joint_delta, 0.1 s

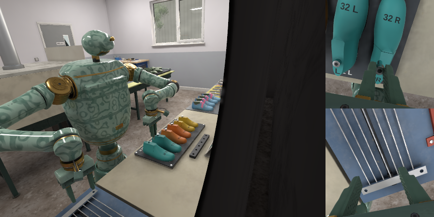R joints 48 81 -56 118 107 -98 -105, 365 -400 141, 0 0 -100, -16 -99 0, 60. L joints 75 23 -85 115 109 -116 129, 365 48 143, 1 0 -100, 0 -100 0, 13. Torso joints 363. Base. Camera 873 -620 625, -51 78 -37, 85 53 -6

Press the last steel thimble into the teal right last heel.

R501501501501501498501500 L493482480530491500550487 T499 B500500500
